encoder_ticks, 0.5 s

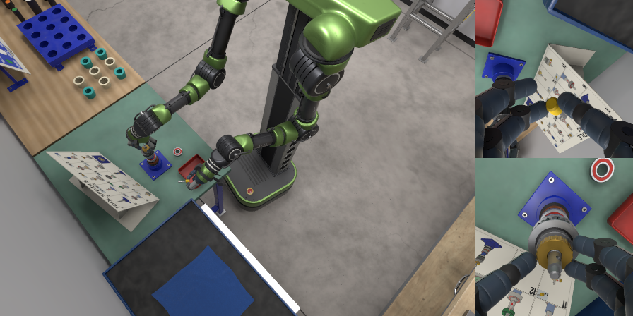R joints -20 20 83 -31 -78 -127, 620 -85 1052, 0 0 -100, -84 54 0, 28, tips 0 -24 144, 12 25 147, -12 17 145. L joints -4 -14 126 -18 -52 -126, 525 183 1131, 51 -27 -82, 75 61 26, 12, tips 0 12 146, 12 -24 147, -12 -11 147. Torso joints 832. Base. Camera 591 596 2257, -23 -33 -92, -86 51 3
1822,2279,2990,1690,1164,597,28,0,-24,144,12,25,147,-12,17,145,2000,1888,3486,1842,1457,617,12,0,12,146,12,-24,147,-12,-11,147,832,0,0,2048

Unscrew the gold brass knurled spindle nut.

1806,2348,2883,1591,966,926,25,0,-22,144,12,25,146,-12,14,144,2000,1889,3485,1842,1457,617,0,0,4,143,12,-24,147,-12,1,143,832,0,0,2048
